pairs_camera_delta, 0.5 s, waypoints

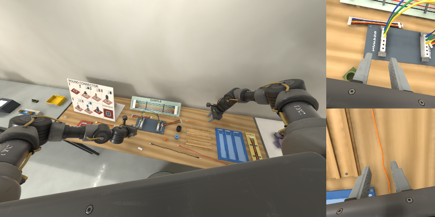R 370 79 875, -21 56 80, 9 -80 59, 37. L -207 133 790, 17 -5 98, 96 22 -16, 33. Base. Camera 830, 0 -59 -80

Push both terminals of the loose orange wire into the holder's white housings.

R: position x=-3 y=+30 z=+44 rotation rx=-0.1 ry=+1.6 rz=+2.3 grip=-22 | L: position x=+0 y=+0 z=+0 | base forward=+0 left=+0 turn_left=+0.0
